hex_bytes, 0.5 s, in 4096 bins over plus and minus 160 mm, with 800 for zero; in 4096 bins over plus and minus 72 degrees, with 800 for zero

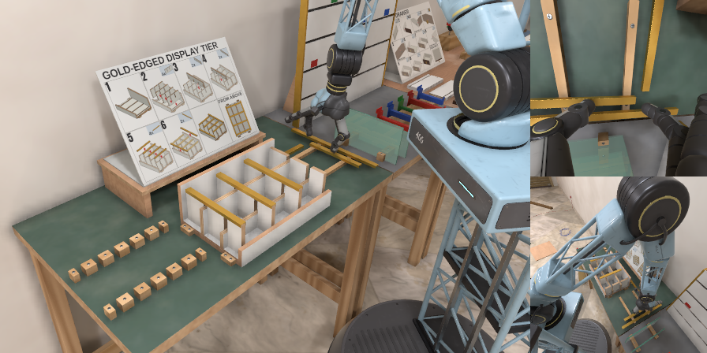R 204 715 1328, -12 99 12, -71 -17 68, 79, tips 0 -52 176, 30 125 157, 0 50 178, -30 125 157. Base. Camera 768, 2 55 84, 100 -3 0

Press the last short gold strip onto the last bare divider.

91480F81F8008008007AA800800800800800800800800800800800800800800800
